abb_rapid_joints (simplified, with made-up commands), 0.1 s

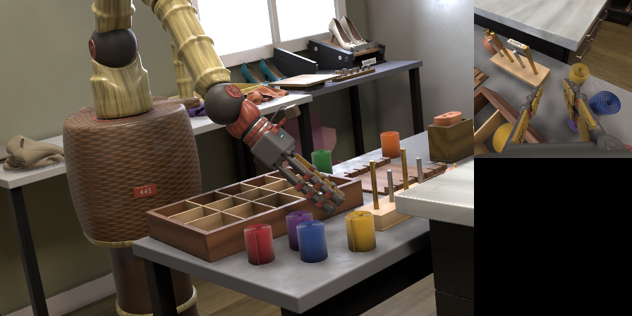R joints -12 29 59 49 74 31 72, 774 295 81, 37 58 -72, 84 -54 0, 47. Torso joints 283. Camera 2051 -202 498, -95 24 -23, 27 95 -14
MoveAbsJ [-11.7,28.8,59.2,48.5,74.5,31.0,71.8], v10, fine, tool0;
g_MoveTo 47.1;
Set_torso [283.2];

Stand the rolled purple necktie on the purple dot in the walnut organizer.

MoveAbsJ [-11.2,27.7,58.3,49.9,73.1,31.5,72.9], v80, fine, tool0;
g_MoveTo 64.1;
